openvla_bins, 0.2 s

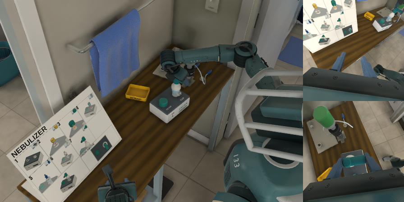R 133 -100 1466, 32 34 88, 72 52 -46, 64. L -112 270 1045, -10 -4 99, 99 -11 10, 48. Base. Camera 1196, 1 -68 -74

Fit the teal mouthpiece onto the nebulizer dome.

128 130 130 128 128 128 127 128 128 128 128 128 128 110 128 128 128
